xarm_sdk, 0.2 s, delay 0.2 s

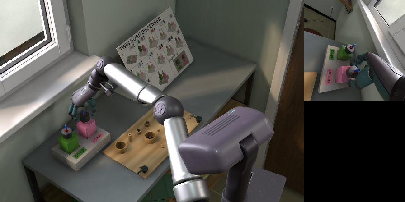R 662 -288 142, 4 -3 -100, 63 78 0, 48, tips 15 15 125, 24 78 125, 6 78 125, -10 40 66, -21 39 60. Base. Camera -155 716 1354, 34 -66 -67, -89 -45 -1
arm.set_servo_cartesian([661.5, -287.8, 141.9, 179.9, 2.5, 140.9])
arm.set_gripper_position(424)
arm.move_thumb(14.7, 15.3, 124.6)
arm.move_index(23.6, 78.3, 125.2)
arm.move_middle(5.9, 78.1, 125.1)
arm.move_ring(-9.7, 40.1, 65.9)
arm.move_little(-21.4, 38.7, 59.6)
base.move(0.0, 0.0, 0.0)

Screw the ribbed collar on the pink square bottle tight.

arm.set_servo_cartesian([660.9, -287.2, 143.4, 179.9, 1.1, 141.6])
arm.set_gripper_position(398)
arm.move_thumb(14.7, 18.3, 124.6)
arm.move_index(23.6, 76.3, 125.2)
arm.move_middle(5.9, 76.1, 125.1)
arm.move_ring(-9.8, 40.3, 65.4)
arm.move_little(-21.2, 38.7, 59.6)
